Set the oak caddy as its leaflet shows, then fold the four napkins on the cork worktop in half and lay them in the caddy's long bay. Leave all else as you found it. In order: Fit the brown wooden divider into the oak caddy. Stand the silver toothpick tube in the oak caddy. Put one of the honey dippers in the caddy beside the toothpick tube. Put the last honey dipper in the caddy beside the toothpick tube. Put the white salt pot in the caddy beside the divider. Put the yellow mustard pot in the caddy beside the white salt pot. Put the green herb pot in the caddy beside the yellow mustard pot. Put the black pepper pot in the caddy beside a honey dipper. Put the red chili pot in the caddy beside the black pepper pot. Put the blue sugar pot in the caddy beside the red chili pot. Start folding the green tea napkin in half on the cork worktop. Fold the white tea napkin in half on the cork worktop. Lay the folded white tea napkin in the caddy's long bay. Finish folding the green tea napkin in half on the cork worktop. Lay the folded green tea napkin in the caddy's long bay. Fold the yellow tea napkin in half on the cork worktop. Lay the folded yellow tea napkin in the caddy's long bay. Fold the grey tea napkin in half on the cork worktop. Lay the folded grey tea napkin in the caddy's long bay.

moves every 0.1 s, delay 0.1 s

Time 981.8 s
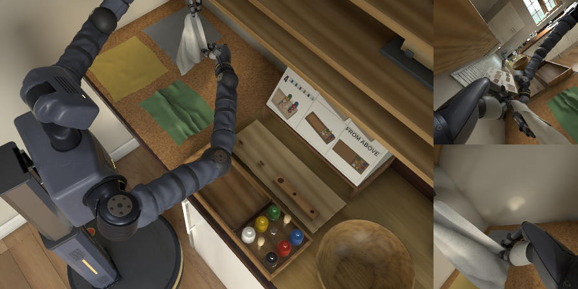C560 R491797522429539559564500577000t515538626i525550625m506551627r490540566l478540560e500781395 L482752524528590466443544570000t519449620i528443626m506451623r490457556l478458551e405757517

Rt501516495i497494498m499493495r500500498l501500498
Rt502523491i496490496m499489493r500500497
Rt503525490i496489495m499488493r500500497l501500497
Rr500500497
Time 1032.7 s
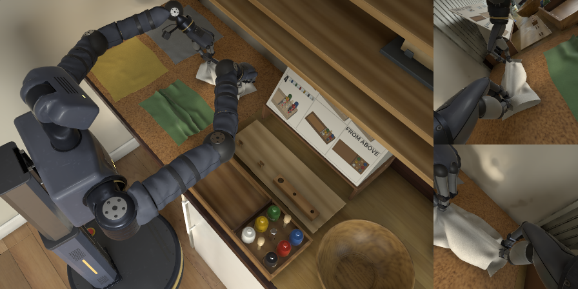C560 R524815497503600504564495576000t515539625i524551626m508550626r490543556l478542551e502761397 L490817529515599493412517544000t520447620i522437628m505459619r490457556l478458551e391784517

R485493485501500499500e512497484 L483494489499499499500
R485495485502500498500e511498484 L482496489499500499500
R485497485 L482498488499500499500
R485498485501500499500 L483499488499500499500
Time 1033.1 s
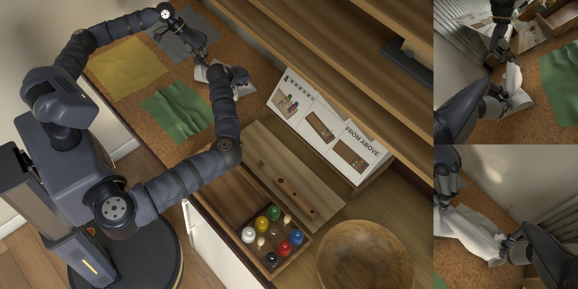C560 R517813491505600506564493576000t515539625i524551626m508550626r490543556l478542551e507758390 L483815524517598492412519543000t520447620i522437628m505459619r490457556l478458551e382783518

R485498485502500498500 L483499489
R484501484502500498500 L483501489499499499500
R485502484502500498500 L483502489
R485504485502500498500 L484503489500498499500e477494500
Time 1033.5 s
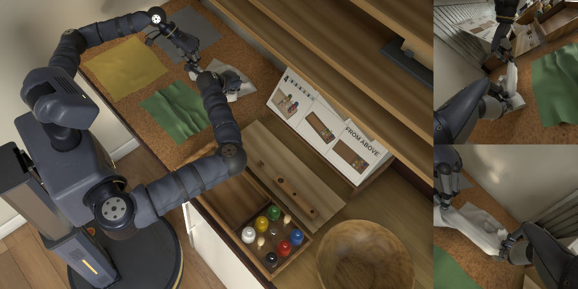C560 R509813485508599509564488576000t515539625i524551626m508550626r490543556l478542551e511757384 L476815518519598491412521542000t520447620i522437628m505459619r490457556l478458551e370784518

R486506486502500498500 L484505489500498499500
R486508486503500498500 L484506490499498499500
R486508485503500497500 L484506490499497499500
R486508485503500497500 L485506490
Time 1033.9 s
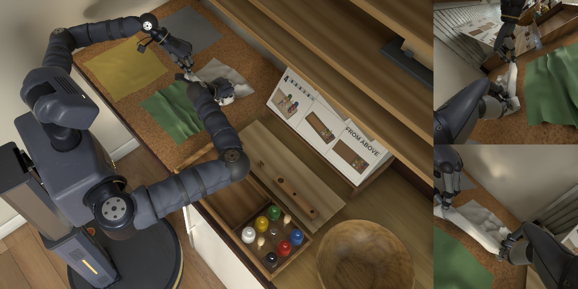C560 R503815480511599513563483576000t515539625i524551626m508550626r490543556l478542551e512758381 L471816514521597491411523539000t520447620i522437628m505459619r490457556l478458551e363782518

R487508487502500498500 L486507490500498500500
R488509488502500498500 L487507491500497500500
R489509489503500497500 L488507493500497500500
R490509489503500497500 L489506494
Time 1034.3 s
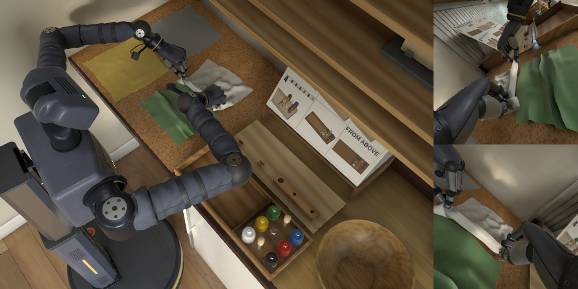C560 R497819475515597518562476575000t515539625i524551626m508550626r490543556l478542551e514761378 L465820510522597492409524535000t520447620i522437628m505459619r490457556l478458551e354779517

R492508490502500498500 L491506495500499500500
R494507491501500498500 L493505496500498500500
R496505494501500499500 L495504497
R498504496 L496503499
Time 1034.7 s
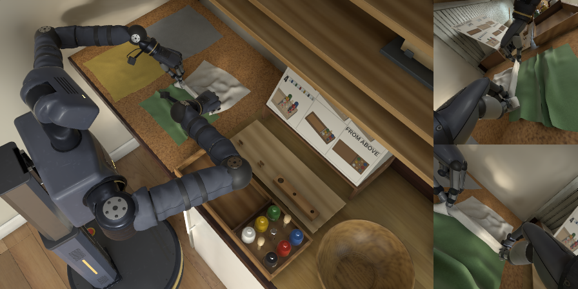C560 R494821473517596521561473574000t515539625i524551626m508550626r490543556l478542551e514763378 L462821508523597492409524533000t520447620i522437628m505459619r490457556l478458551e352778516

R500502497 L497501500
hold
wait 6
R502500499 L500499502
R504499500499501500500 L501499503
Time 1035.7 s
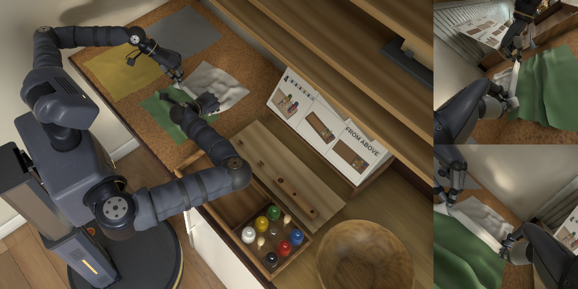C560 R493822472517596521561473574000t515539625i524551626m508550626r490543556l478542551e514764377 L462822507523597492409524533000t520447620i522437628m505459619r490457556l478458551e351778516

R506498503498501501500 L503498505500501501500
R508497505497500502500 L505496506501502501500
R510496507496500503500 L506495508501502501500
R511496508496500503500 L507495508501502502500
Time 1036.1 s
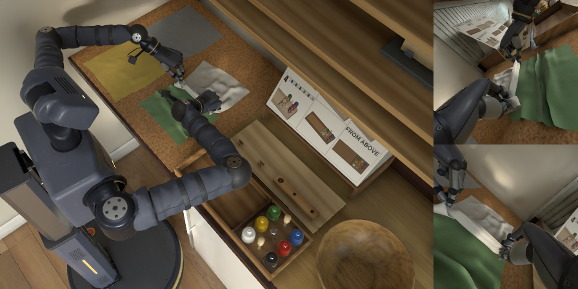C560 R495821474515597518562476575000t515539625i524551626m508550626r490543556l478542551e513762379 L464821509522597492409524535000t520447620i522437628m505459619r490457556l478458551e354779517

R512495508496500503500 L508495509501502502500
R512495508496500503500 L508495509501502501500
R512496509496500503500 L508495509500503501500
R513497510496500503500 L508497509501503502500
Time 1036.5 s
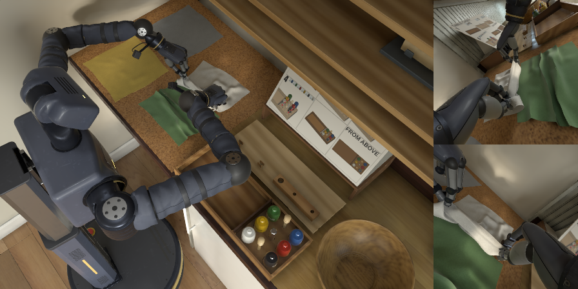C560 R499819477511598513563483576000t515539625i524551626m508550626r490543556l478542551e513760380 L467819512520598492410522538000t520447620i522437628m505459619r490457556l478458551e358781517

R514498510496500504500 L509498510501502502500
R514498510496500504500 L510499510501502501500
R515499510496500503500 L510500510501503501500
R515499511496500503500 L510501510501503502500
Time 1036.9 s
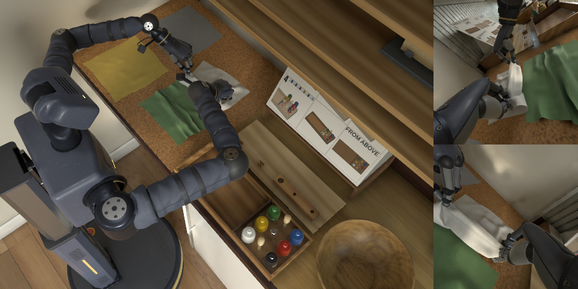C560 R505819482505600507564492576000t515539625i524551626m508550626r490543556l478542551e511759384 L472818516518598491412520542000t520447620i522437628m505459619r490457556l478458551e367784518

R515500511496500503500 L510501511501502502500
R515500511496500503500 L509501510501502501500
R514501511497500502500 L509502510501503501500
R514502510497500502500 L509503510502503502500
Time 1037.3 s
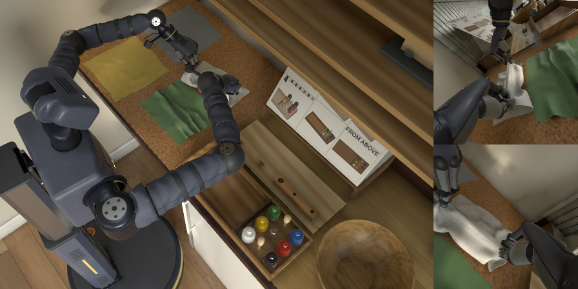C560 R510819487501600501564498577000t515539625i524551626m508550626r490543556l478542551e509759388 L476818520516598491413518545000t520447620i522437628m505459619r490457556l478458551e372785518

R514504510497500502500 L508504509502503503500
R514504509498500502500 L508504508502503502500
R514505509498500502500 L508505508501503502500
R513505509498500501500 L508505509501503502500
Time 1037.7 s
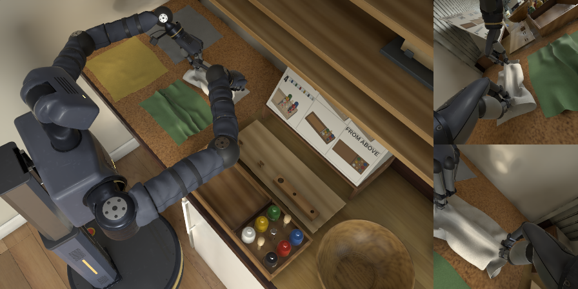C560 R515820491498600497564504577000t515539625i524551626m508550627r490543556l478542551e505761393 L480820523513599492414515549000t520447620i522436628m505459619r490457556l478458551e380785518

R512505508498500501500 L507506508502503502500
R511505507498500501500 L506506507502502502500e512495500
R510505506498501501500 L504507506502502503500e512495500
R509505504 L504506506
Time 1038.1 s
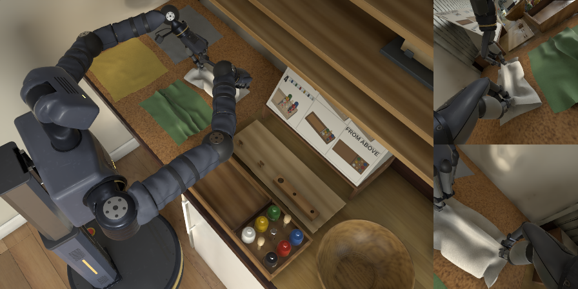C560 R519823496495600494564508577000t515539625i524551626m508550627r490543556l478542551e499764400 L484823527510599493416512553000t520446620i522436628m505459619r490457556l478458551e388785517

R508505503499500501500 L503506505501501502500
R507504503 L502506505501502502500
R506503501 L501504503
R504502500 L500503503
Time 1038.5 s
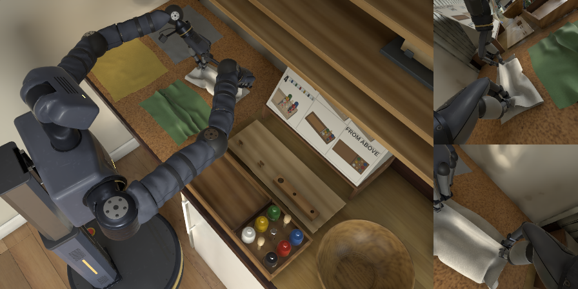C560 R521825497493599493564510577000t515539625i524551626m508550627r490543556l478542551e497765403 L485825528508600494417510555000t520446620i522436628m505459619r490457556l478458551e391785517

hold
R503500499
hold
R503499499499500500500
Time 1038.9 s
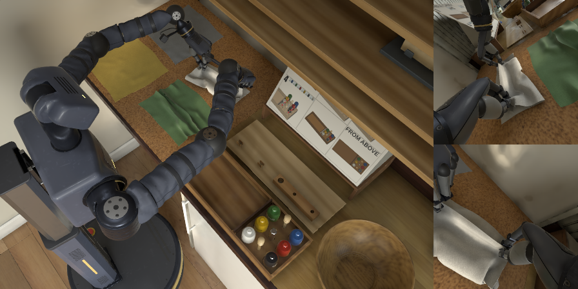C560 R522825498493600493563510577000t515539625i524551626m508550627r490543556l478542551e496766403 L486825528508600494417510555000t520446620i522436628m505459619r490457556l478458551e392785516

R503499498
hold
hold
hold
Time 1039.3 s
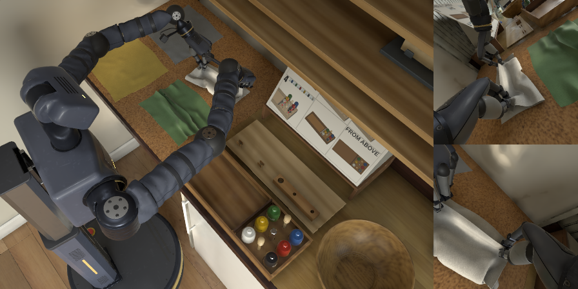C560 R522825498493599492563511577000t515539625i524551626m508550627r490543556l478542551e496766404 L486825528508600494417510555000t520446620i522436628m505459619r490457556l478458551e392785516

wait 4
R503500499t502522491i497489495m497490494r500500501 Lt499484490i498526490m500501499l500500501
Rt501513495i499495498m498497496r501498503l500500502 L499500501t497496498i499518494m501494503r500501502
Rt500502498i500503499m498504498r500499505l501498504 Lt495512504i498509497m501486506r500502507l501502505
R502499499t499497499i500505499m499506499r500499506l501498505 Lt494517505i495505498m501485506r500502509l501502508
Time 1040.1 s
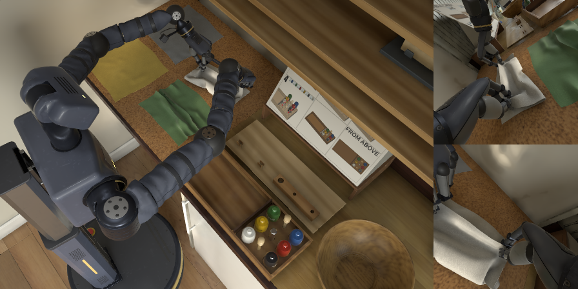C560 R522825498493599492563511577000t516540625i524552626m508552626r490542558l478542552e496766404 L486825528508600494417509555000t521447620i528437628m505457619r490458557l478458551e392785516

Ri499505499m499506499r500499504l500499503 L499501501501500500500t494519505i497507498m501483507
Rm499504500r500500502 Lt493517503i498505498m500486505r500500504
Rm499501500r500500502l500500502 Lt496509501m500491502
Rr500500502 Lt499500500i500500499m500500499l501501501
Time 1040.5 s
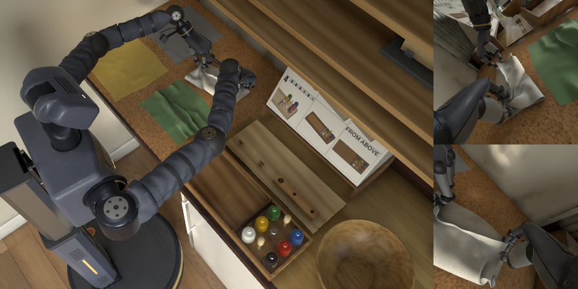C560 R522825498493599492564511576006t515537624i523557625m506558625r490541563l478540556e496766404 L485826529507600495417509555011t514467625i523444625m506439626r490460566l478460559e392785516

Rt500497500i500502500m500502500r500500502 Lt501499500i501495501m500501499
R500500501r500500502l500500501
R500500502t500496500i500504500m500504500 Lt501503500i500494501m500497500
Rr500499501 L501499500i500496500
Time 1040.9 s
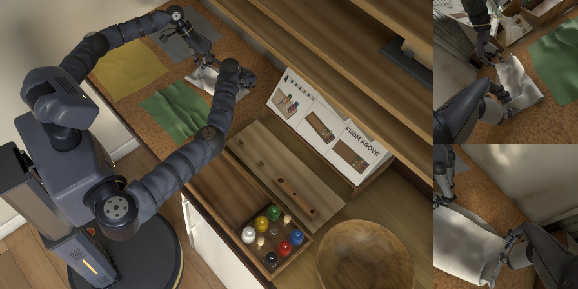C560 R523825498493599492563511577010t515534624i523559625m506559625r490541565l478540558e495766404 L485826529507600495417509555013t515467625i524440626m506439626r490460566l479461560e392785516

R500500501t500496500i500504500m500504500l501499501 Lt500504500i500495500m500496500
R500500501501500499500
R501500501t500497500i500503500m500503500 Lt500503500i500497500m500497500
L501500500
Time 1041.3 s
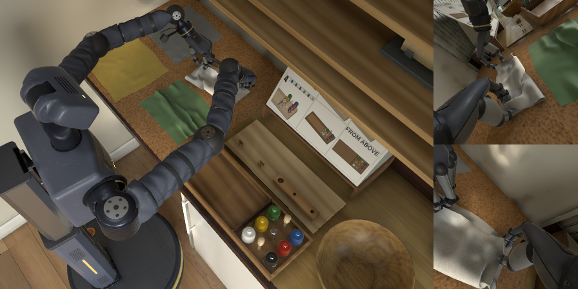C560 R522825499494600493563509577018t515530624i523563625m506564625r490540566l479539559e495766405 L486825529507600495417509555022t515471625i524434626m506435626r490460566l479461560e392785516

R501500501501500499500t500498500i500502500m500502500 Lt501503500i500497500m500497500
R501500501
R502499501501500499500t500498500i500502500m500502500 L500498500t500503500i500497500m500497500
R502498502 L501497500500499500500
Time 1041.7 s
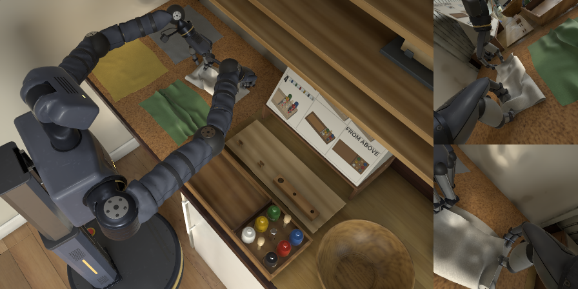C560 R523825499495600494564508577023t514528624i523566625m506566625r490540566l479539559e495766405 L486825529507600495417509555029t515475625i524431626m506431626r490460566l479461560e393785516

R503496502502500499500t501498500i500502500m500502500 L501495501500498501500
R504494503502500499500 L502493501501496501500
R506493503502501498500t500498500i500502500m500502500 L502491501501495501500
R506491504502500498500 L502489502501495501500
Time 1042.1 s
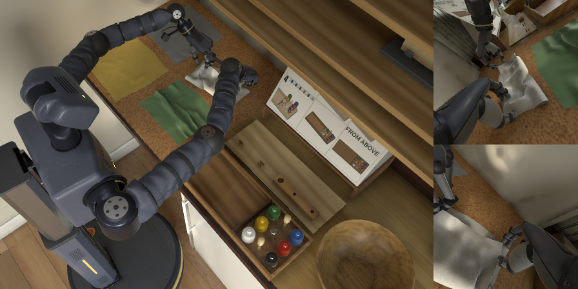C560 R525823501497600496564505577027t515526624i523568625m506568625r490540566l479539559e495765405 L487823530506600496414507551031t515476625i524430626m506430626r490460566l479461560e392783517

R506490503502500498500t500498500 L502489502501494501500
R504491502503500498500 L502489500501492501500
R502492500m500501500 L500491499500490501500
R500493497 L499492498500489501500
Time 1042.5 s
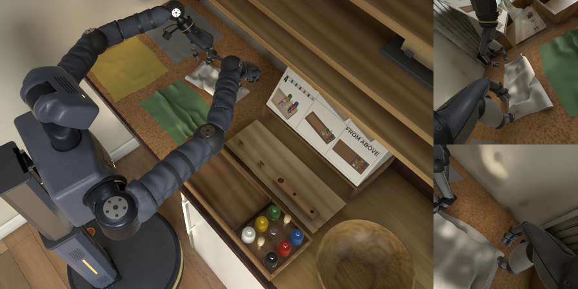C560 R527819502500600500564500577030t515524624i523569625m506569625r490540566l479539559e496764404 L487818530505600498409506541031t515476625i524430626m506430626r490460566l479461560e391782518

R496493496 L497494496500487501500
R495494494 L496495496501486501500
R494494493 L495496495501485501500
R493495492 L495496494500485501500
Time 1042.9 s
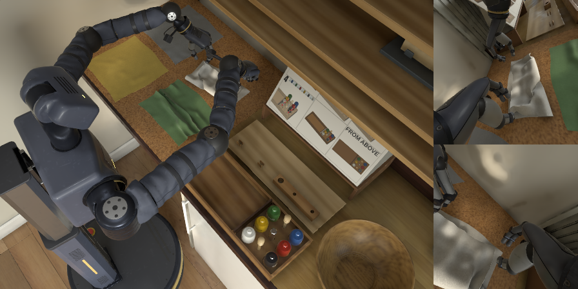C560 R525817500500600500564500577030t515524624i523569625m506570625r490540566l479539559e499761401 L486816529504600500402504521031t515476625i524430626m506430626r490460566l479461560e385780519

R493495492 L495495494500485501500
R493495492e509498490 L496495495500485501500
R493494492500500500500t500499500i500501500e508500490 L496495496500484501500e492494502
R493494492 L496496495500484501500e493493502
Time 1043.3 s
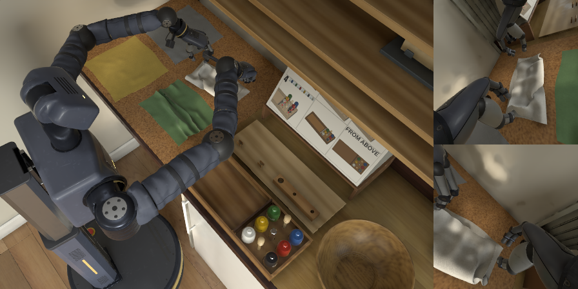C560 R522814496500600500564500577030t515524624i523569625m506570625r490540566l479539559e503760397 L484814527502600500400502498031t515476625i524430626m506430626r490460566l479461560e381779520

R493495493 L496495495500485501500
R493495492 L495496495500485501500
R494494493 L495495496500486501500
R494495494 L496496495499487501500
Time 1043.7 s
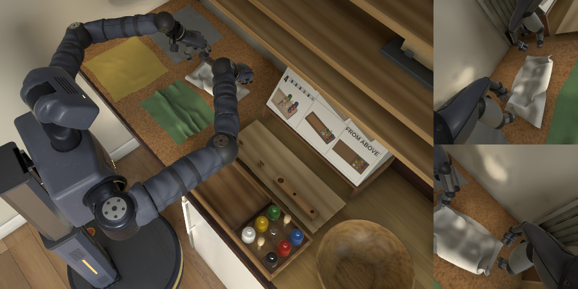C560 R519812493500600500564500577031t515524624i523570625m506570625r490540566l479539559e505758393 L482812525501600501403501476031t515476625i524430626m506430626r490460566l479461560e379777520

R496497495 L497497496499490501500
R497498497 L498499498500494501500
R498499498 L499499499500497500500
L500500499500498500500
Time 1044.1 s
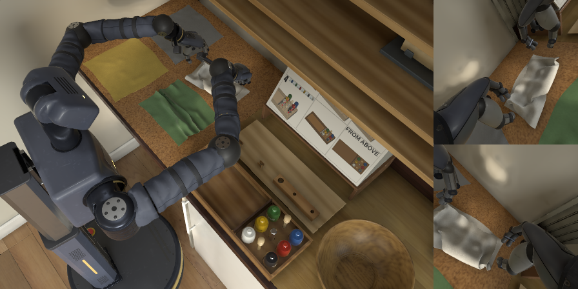C560 R518811492500600500564500577031t515524624i523570625m506570625r490540566l479539559e506758392 L481811523500600500406500466031t515476625i524430626m506430626r490460566l479461560e378777520

hold
hold
hold
R499501500 L499501499
R498502499501499500500 L498502498
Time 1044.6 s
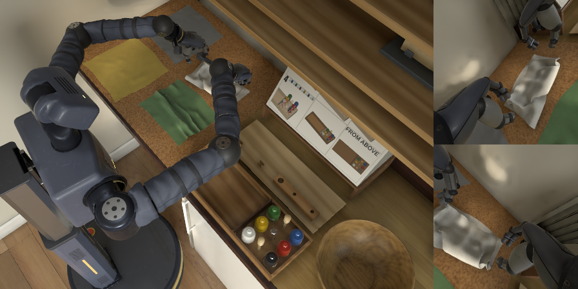C560 R518811492500600500564500577031t515524624i523570625m506570625r490540566l479539559e506758392 L481812523500600500406500465031t515476625i524430626m506430626r490460566l479461560e379777520

R496505498501497499500 L497505496500499500500
R495507497501497499500 L496507494501498499500t500501500
R493509497501496499500 L495510493
R492510496501495499500t500499500i500501500m500501500 L494511493500498499500
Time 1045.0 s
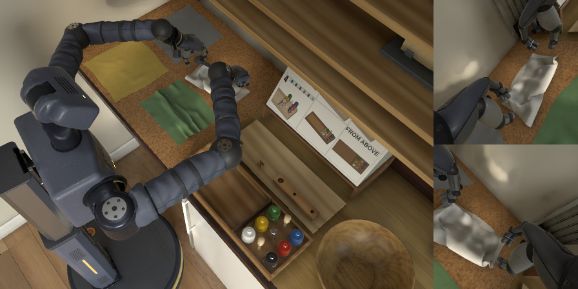C560 R516814491501600501560498580031t515524624i523570625m506570625r490540566l479539559e507759390 L479815521501600501407501463032t515476625i524430626m506430626r490460566l479461560e376778520

R492511496501495499500 L494512492500498499500
R492511496501496500500 L494511492501498498500i500499500m500499500
R491511496501496500500 L493512492501497498500
R492511496501495499500 L493511492
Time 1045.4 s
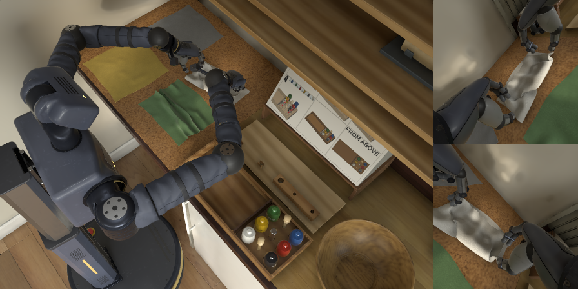C560 R513818489502600503556497583033t515523624i524571625m506571625r490540566l479539559e509761388 L477819518503600502408504461032t515477625i524429626m506429626r490460566l479461560e374780520

R493511497501496499500 L495511492500498499500
R494510497501497500500 L496510494
R496509498501497500500 L497509496500499500500
R497508499 L498507497500499500500
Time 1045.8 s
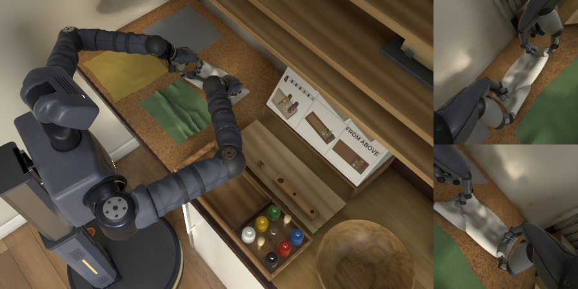C560 R510823488503600505550495586033t515523624i524571625m506571625r490540566l479539559e510764386 L475824515504600502409505458033t515477625i524429626m506429626r490460566l479461560e371782519

R498507499 L499506499
R500506500 L499505500
R500506500 L500505500
R500506500 L500505500
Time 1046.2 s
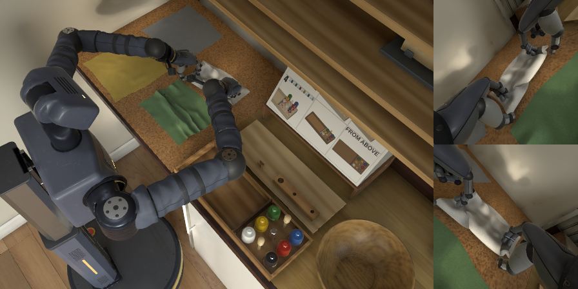C560 R509826488503600505550495587033t515523624i524571625m506571625r490540566l479539559e510765386 L474827515504600502410505458033t515477625i524429626m506429626r490460566l479461560e370783519

R500506500 L500504500
R500505500 L500504500
R499503500
R500502500 L500502499
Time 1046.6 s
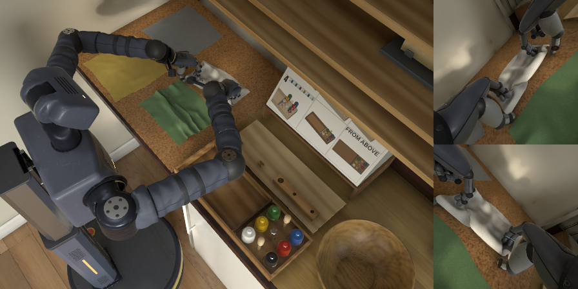C560 R509828488503600505550495587033t515523624i524571625m506571625r490540566l479539559e510766386 L475828515504600502410505458033t515477625i524429626m506429626r490460566l479461560e370783518

hold
Lt500501500
Lt501502500
Lt501502500
Lt501502500
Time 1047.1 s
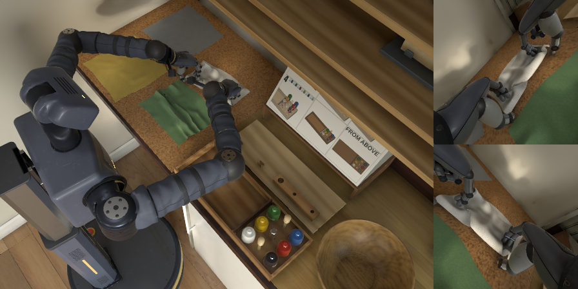C560 R509828488503600505550495587033t515523624i524571625m506571625r490540566l479539559e509767386 L474828515504600502410505458032t514476625i524429626m506429626r490460566l479461560e370783518

Rt500501500i500499500m500499500 Lt501501500i500501500m500501500
Rt501503500
Rt501509499i500497500m500496499r500500498l500500498 Lt501499500i500502500m500503500
Rt501515497i499494499m500494498r500500497 Lt501496499i500503499m500503499r500500499l500500499
Rt502520495i499491498m500491497r500500497l501500497 Lt501491498i499505499m500504498r500500497l500500498
R500501500t500495501i500501500m500501501r500500502l500500502 Lt501499500i500501500m500500499r499500500l500499500
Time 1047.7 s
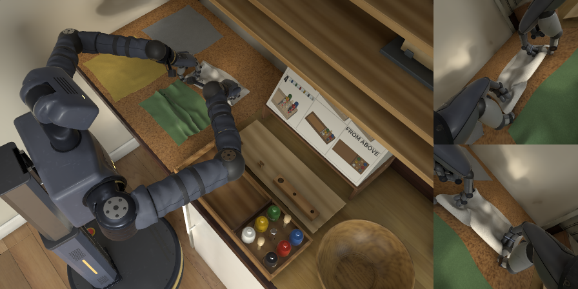C560 R509828488503600505550495587022t515530623i523568625m506567624r490540564l479539558e509767386 L474828515504600502410505458030t514476624i524431625m506431625r490460566l479461560e370783518

Rt499490503i501502501m500503502 Lt501500501i500500501m500500501r500500501l500500501
Rt499488503r500500502l500500502 L500500500t500499500i500501500m500501500r500500501l500500501
Rt499492502l500500501 Lt501491498i499506499m500506499r500500498l500500498
Lt501487497i499508498m500508498r500500497l501500497
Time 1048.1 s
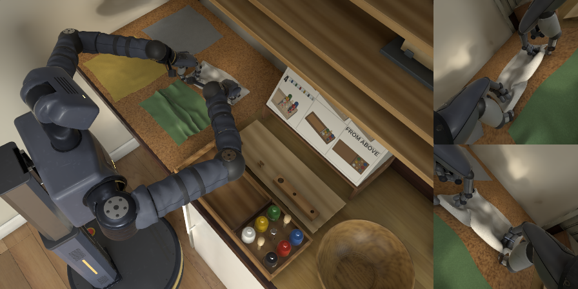C560 R509828488503600505550495587021t516531623i524567625m506567625r490540566l479539559e509767386 L475828515504600502410505458024t515472624i524433626m506433625r490460566l479461560e371783518

Rt499496501i500499500m500499500 Lt501489498r500500497
Rt500501500 Lt500496499r500500497l501499497
R501501500t500506499i499497500m500497499r500501498l501500498 L501500501t500501500m500501500r500500497
R501501501t501512497i499495499m500495498r500500497 L502500501t499504501i501499501m500500501r500500497l500500498
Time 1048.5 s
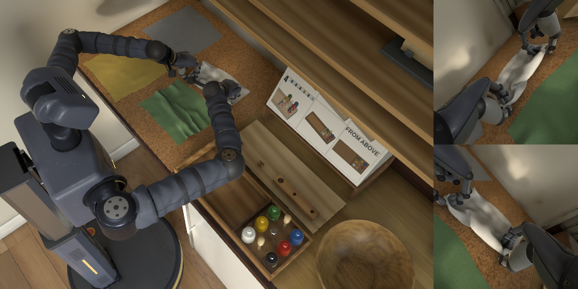C560 R509828488503600505550495587021t515530624i524566625m506566625r490540566l478539560e509767386 L474829515504600502410505458005t516460621i523441624m506440623r490460562l479460556e370783518

Rt501519494i499492498m500492497r500500497l501500497 Lr500500497l500500498
R501501502i499493498m500493498r500500497l501500497 L502500501500500499500t500499500i500501500m500501500l500500498
Rm500494499r500500497 Lt500496499i500503499m500502499r500499498l500499498
R501500501t500507498i500496499r500500497l500500498 L501500500t501493499i499504499m500503499
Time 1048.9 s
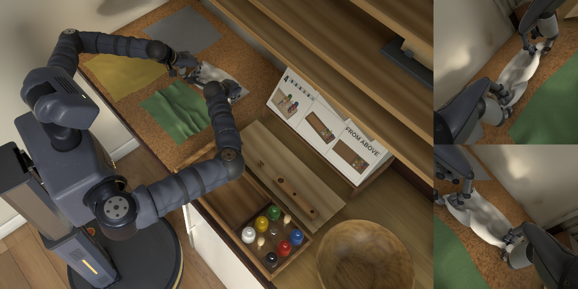C560 R510829489503600505550495587001t516543620i523559624m506560623r490540563l479539557e509767386 L475829515505600502410505458008t515463622i523440624m506440624r490460559l479460553e371783518

R501500501i500495499m500495499r500500497l500500498 L502500500t500494498m500503499r500499498l500499499
R501500502t501508498l500500498 L502500501t501490497i499505499m500505498r499499499l500499499
R501500502501500499500t501509497i499494499m500494498r500501497l500501498 L502500501501500500500t501491497i500505499m499505499r499499499
Rl500501498 Lt501491497i500506499m499505499r500499499
